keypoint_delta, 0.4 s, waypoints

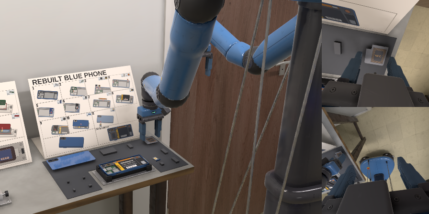R 157 509 1631, 0 100 0, 93 0 36, 94. L -21 731 1509, 0 100 -1, 85 0 52, 57. Base. Camera 764, 1 37 93, 100 -3 0

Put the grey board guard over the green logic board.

R500500499 L499514500501499502501500502 B500500500
